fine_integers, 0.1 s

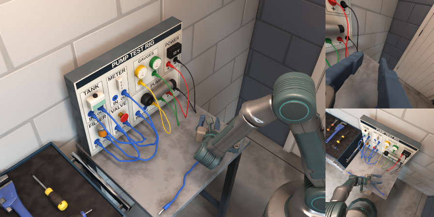R 489 19 1023, 53 -78 -32, -83 -55 -4, 42. Base. Camera -77 804 2057, 53 -47 -71, -67 -75 0
48944,1928,102283,19223,-10695,14052,4220,0,0,0

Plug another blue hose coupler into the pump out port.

45642,-1809,99387,17508,-12063,12135,4220,-5,0,0
